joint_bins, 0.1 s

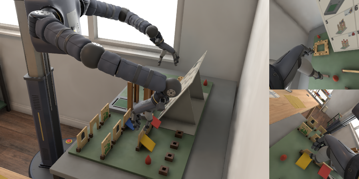R joints 81 35 -107 39 109 -107 -171, 535 -406 118, 0 0 -100, -99 11 0, 16, tips 15 32 124, 21 62 125, 4 62 125, -13 63 122, -28 65 109. L joints 63 47 -78 99 36 -72 73, 600 239 134, 0 -1 -100, -97 -26 0, 88, tips 15 5 125, 21 -97 127, 4 -99 125, -12 -100 122, -28 -100 105. Torso joints 763. Base. Camera 648 -1292 784, -14 87 -48, 99 17 2

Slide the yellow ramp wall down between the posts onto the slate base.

125 125 128 122 127 129 125 42 128 128 128 128 128 128 128 128 128 128 128 128 128 128 128 128 128 128 128 128 128 128 235 128 128 128 128 128 128 128 128 128 128 128 128 128 128 128 128 128 128 128
